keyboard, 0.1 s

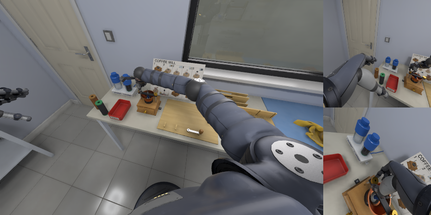R -156 512 613, 0 100 0, -26 0 96, 10, tips 16 30 124, 16 65 126, 7 45 70, -10 42 61, -21 41 56. L -470 271 251, 53 65 54, 50 28 -82, 96, tips 15 12 123, 21 -106 124, 4 -106 125, -13 -107 122, -28 -104 102. Base. Head -24 49. Camera 672, 0 75 66, 100 0 0

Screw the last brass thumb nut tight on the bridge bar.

R> z4 thumb 0 -2 0 index 0 2 0
